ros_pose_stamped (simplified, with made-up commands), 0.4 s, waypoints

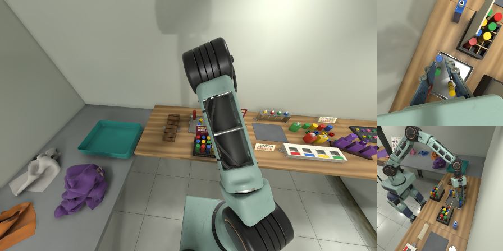R 637 61 117, 21 -24 -95, -76 -65 0, 31. Base. Camera -3 144 680, 65 7 -76, 11 -99 0
pose: {position: {x: 0.6368, y: 0.0610, z: 0.1171}, orientation: {x: 0.896, y: -0.413, z: 0.146, w: 0.067}}
gripper: {position: 0.0308}
base: {forward: 0.0000, left: 0.0000, turn_left: 0.000}

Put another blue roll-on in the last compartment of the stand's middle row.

pose: {position: {x: 0.6424, y: 0.0545, z: 0.0910}, orientation: {x: 0.896, y: -0.413, z: 0.146, w: 0.067}}
